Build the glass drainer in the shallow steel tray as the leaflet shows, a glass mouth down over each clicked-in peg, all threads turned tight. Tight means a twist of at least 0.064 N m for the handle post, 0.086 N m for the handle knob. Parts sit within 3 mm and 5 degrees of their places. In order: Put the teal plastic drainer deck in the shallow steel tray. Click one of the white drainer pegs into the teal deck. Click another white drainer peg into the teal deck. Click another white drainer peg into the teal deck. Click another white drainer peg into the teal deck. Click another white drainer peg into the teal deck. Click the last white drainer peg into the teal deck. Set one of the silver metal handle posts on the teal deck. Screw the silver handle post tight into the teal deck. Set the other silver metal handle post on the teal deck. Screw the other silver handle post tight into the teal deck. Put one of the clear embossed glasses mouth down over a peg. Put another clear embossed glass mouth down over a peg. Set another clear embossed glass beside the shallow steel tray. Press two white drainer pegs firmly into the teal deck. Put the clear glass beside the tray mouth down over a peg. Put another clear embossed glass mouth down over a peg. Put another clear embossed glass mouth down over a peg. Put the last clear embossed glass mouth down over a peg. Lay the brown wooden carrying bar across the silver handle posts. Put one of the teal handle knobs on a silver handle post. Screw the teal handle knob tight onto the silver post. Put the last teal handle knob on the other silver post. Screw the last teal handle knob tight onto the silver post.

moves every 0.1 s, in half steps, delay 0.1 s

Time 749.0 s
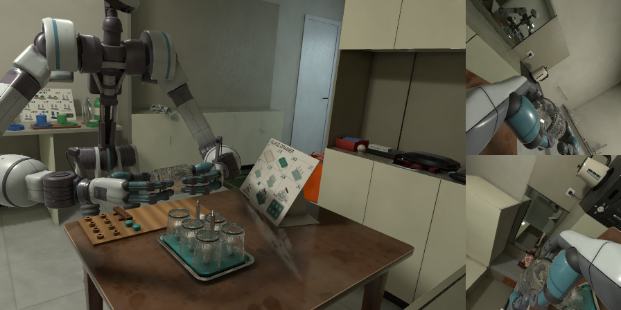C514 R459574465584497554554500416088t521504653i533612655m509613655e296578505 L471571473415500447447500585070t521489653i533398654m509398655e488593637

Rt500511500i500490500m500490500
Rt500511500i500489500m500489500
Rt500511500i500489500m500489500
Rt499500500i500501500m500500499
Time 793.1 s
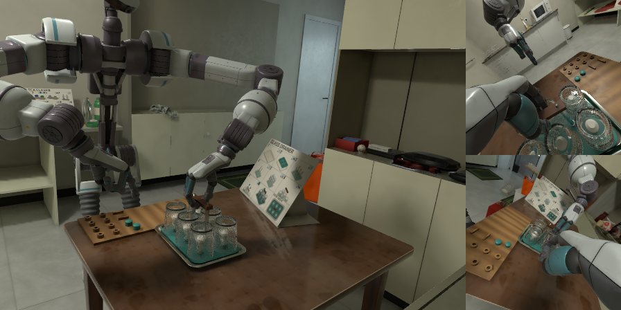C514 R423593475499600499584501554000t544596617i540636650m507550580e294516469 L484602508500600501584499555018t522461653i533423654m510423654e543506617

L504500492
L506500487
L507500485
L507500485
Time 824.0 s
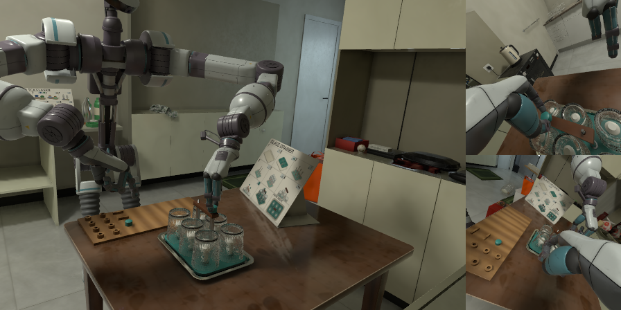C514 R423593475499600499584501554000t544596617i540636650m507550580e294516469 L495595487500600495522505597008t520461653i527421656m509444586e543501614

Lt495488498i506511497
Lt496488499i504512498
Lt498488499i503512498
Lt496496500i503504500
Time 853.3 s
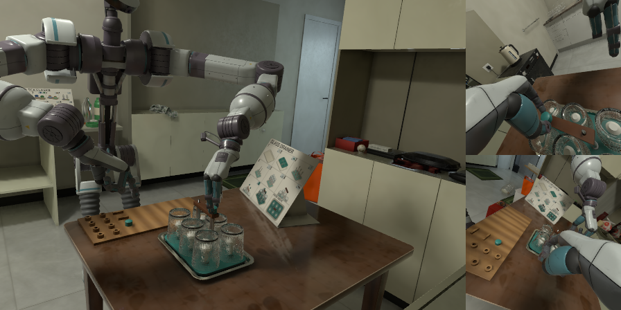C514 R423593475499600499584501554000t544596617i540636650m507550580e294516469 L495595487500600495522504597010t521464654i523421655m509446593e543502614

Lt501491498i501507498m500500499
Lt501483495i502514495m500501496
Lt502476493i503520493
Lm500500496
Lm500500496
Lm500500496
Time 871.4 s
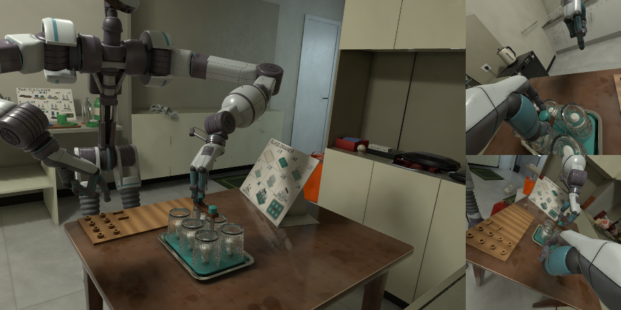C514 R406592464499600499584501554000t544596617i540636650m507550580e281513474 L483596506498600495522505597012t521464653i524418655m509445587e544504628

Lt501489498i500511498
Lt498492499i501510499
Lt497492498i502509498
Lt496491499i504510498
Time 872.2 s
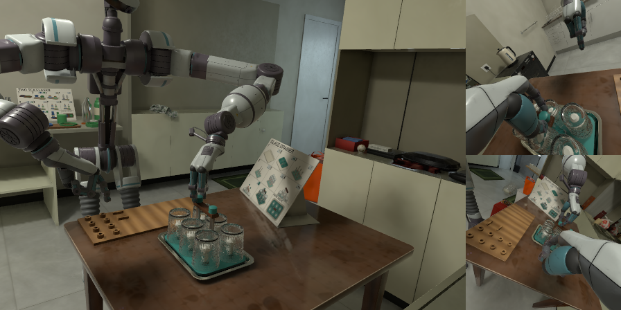C514 R406593464499600499584501554000t544596617i540636650m507550580e281513474 L483596506498600495522505597004t512458653i533423655m509445587e544504628

Lt498488499i502512498
Lt500489499i500511498
Lt496498500i503502500
Lt496501500i505499500
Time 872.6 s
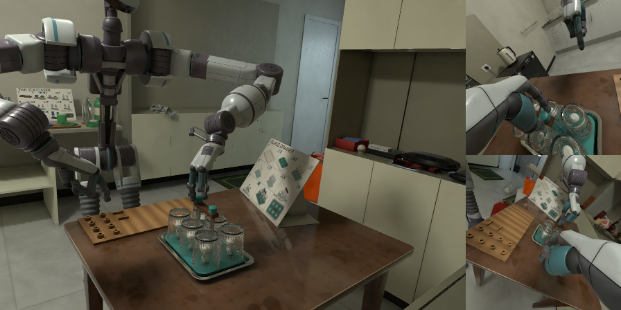C514 R406592464499600499584501554000t544596617i540636650m507550580e281513474 L483596506498600495522505597000t505454653i538428655m509445587e544504628

Lt497503500i503497500
Lt503506500i498493500
Lt510509500i490491500
Lt516509500i485492500
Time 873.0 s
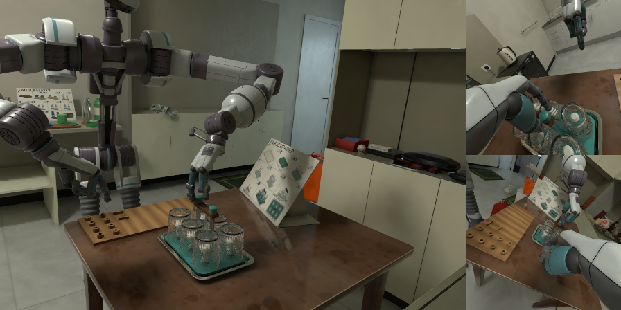C514 R406593464499600499584501554000t544596617i540636650m507550580e281513474 L483596505498600495522505597006t507460653i537421655m509445587e544504628

Lt514505499i487496499
Lt509499499i493502499
Lt504493499i498507499
Lt502490499i500510499
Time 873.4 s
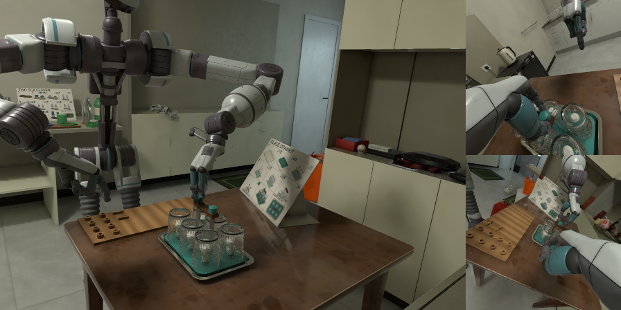C514 R406593464499600499584501554000t544596617i540636650m507550580e281513474 L483596505498600495522505597010t521462652i524419654m509445587e544504628

Lt499491498i500510498
Lt498492498i501509498
Lt497491498i503510498
Lt496491498i505510497
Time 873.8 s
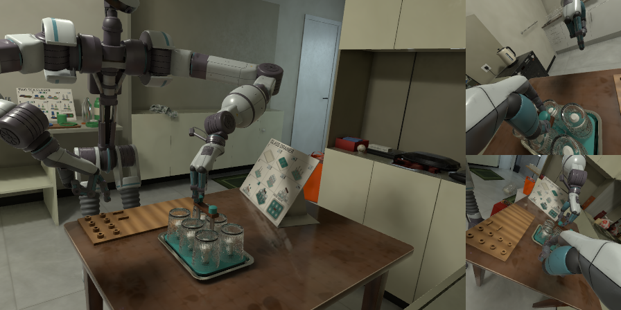C514 R406593464499600499584501554000t544596617i540636650m507550580e281513474 L483596506498600495522505597008t520461653i524420655m509445587e544504628

Lt495490498i506511497
Lt495488498i506512497
Lt496488499i505512498
Lt497487499i503512498
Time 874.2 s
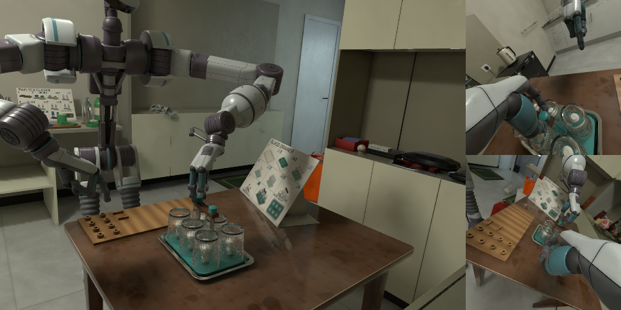C514 R406593464499600499584501554000t544596617i540636650m507550580e281513474 L483596506498600495522505597003t511458653i534424655m509445587e544504628

Li501511498
Lt497497500i503503500
Lt496500500i505500500
Lt496502500i504498500
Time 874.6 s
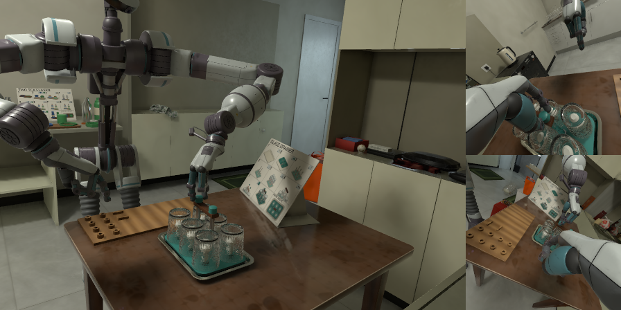C514 R406592464499600499584501554000t544596617i540636650m507550580e281513474 L483596506498600495522505597000t505455653i539427655m509445587e544504628

Lt500504499i500495499
Lt507508500i493492500
Lt514509500i487491500
Lt515508500i485493500
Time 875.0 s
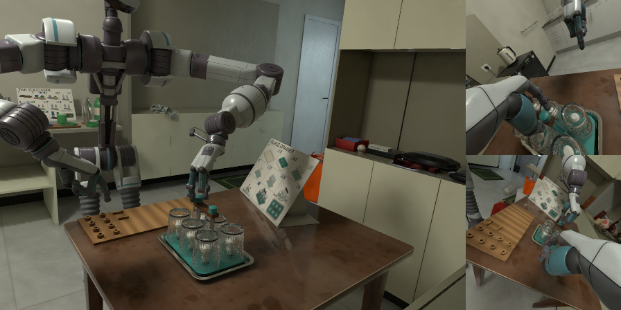C514 R406592464499600499584501554000t544596617i540636650m507550580e281513474 L483596506498600495522505597009t511462653i534419655m509445587e544504628

Lt511502499i490499499
Lt506495499i496506499
Lt502490499i499510499
Lt500490499i501511499
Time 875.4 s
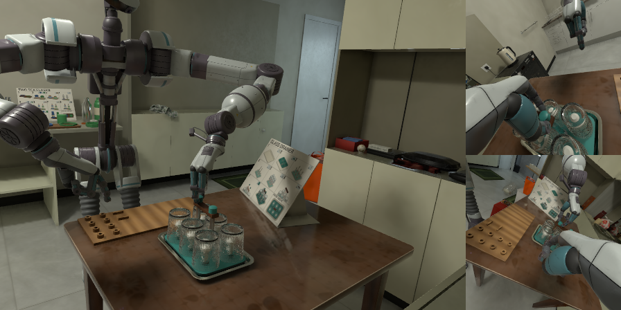C514 R406593464499600499584501554000t544596617i540636650m507550580e281513474 L483596505498600495522505597009t521462652i524420654m509445587e544504628

Lt498492498
Lt498492498i503509498
Lt496491498i504509497
Lt496490498i506510497
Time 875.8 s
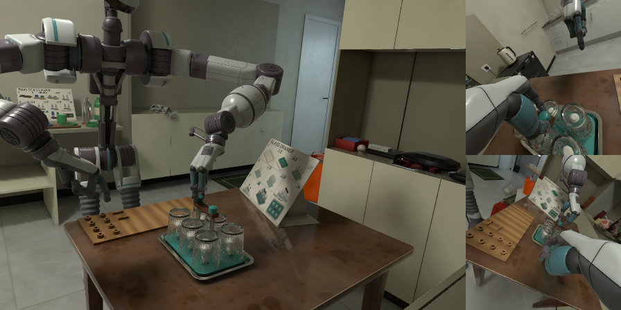C514 R406593464499600499584501554000t544596617i540636650m507550580e281513474 L483596505498600495522505597008t519461653i526421655m509445587e544504628

Lt495489498i506511497
Lt495488499i505512498
Lt497488499i504512498
Lt499488499i502512498
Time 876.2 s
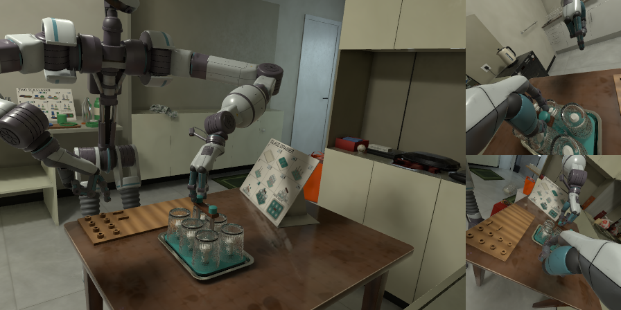C514 R406592464499600499584501554000t544596617i540636650m507550580e281513474 L483596506498600495522505597002t509457653i535425655m509445587e544504628

Lt497496500i503504500
Lt496499500i503501500
Lt495501499i504499499
Lt498503499i502497499
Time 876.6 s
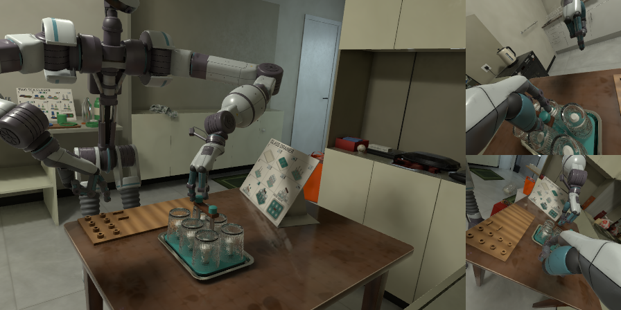C514 R406593464499600499584501554000t544596617i540636650m507550580e281513474 L483596506498600495522505597000t504455653i540427655m509445587e544504628

Lt504507500i496493500
Lt512509500i489491500
Lt516509500i485492500
Lt513504500i488497500
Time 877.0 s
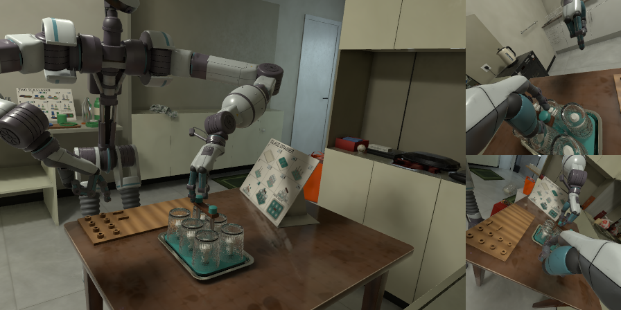C514 R406592464499600499584501554000t544596617i540636650m507550580e281513474 L483596506498600495522505597012t514463653i530418655m509445587e544504628

Lt507498499i493503499
Lt503492499i498509499
Lt502489498i500511498
Lt499491499i501510499
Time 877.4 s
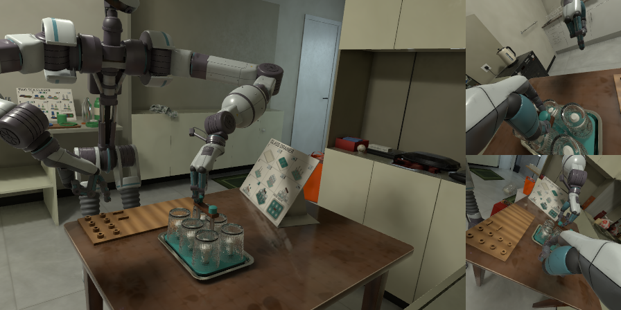C514 R406593464499600499584501554000t544596617i540636650m507550580e281513474 L483596505498600495522505597009t521461652i523420655m509445587e544504628

Li502509498
Lt497492499i504509498
Lt496491498i506510497
Lt495489498i506511497
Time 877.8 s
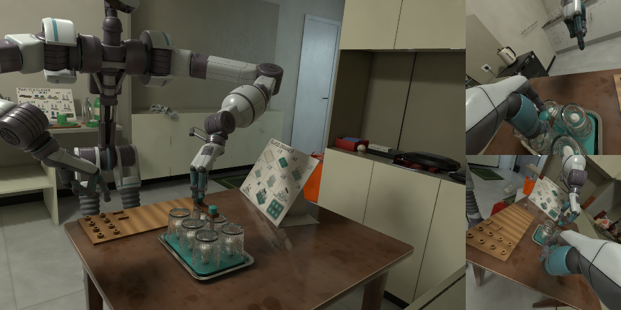C514 R406593464499600499584501554000t544596617i540636650m507550580e281513474 L483596505498600495522505597008t517461653i527421655m509445587e544504628

Lt495488498i506512497
Lt496487499i504512498
Lt498488499i503512498
Lt500489499i501511498
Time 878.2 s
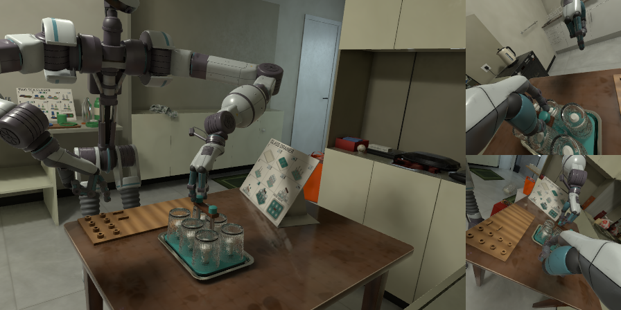C514 R406592464499600499584501554000t544596617i540636650m507550580e281513474 L483596506498600495522505597000t508456653i536426655m509445587e544504628

Lt497498500i503502500
Lt496501500i504499500
Lt497503500i504497500
Lt502506500i499495500
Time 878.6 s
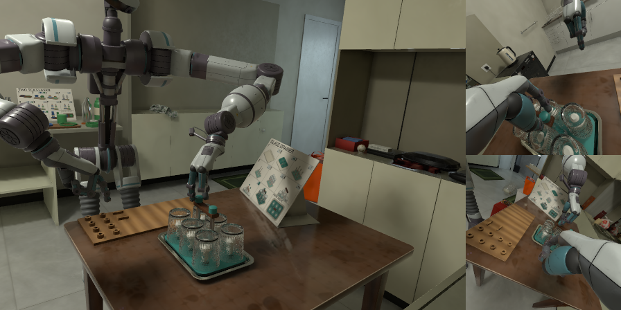C514 R406593464499600499584501554000t544596617i540636650m507550580e281513474 L483596506498600495522505597000t503455653i541426655m509445587e544504628

Lt509509500i492492500
Lt515509500i485492500
Lt515507500i486494500
Lt509501499i491500499
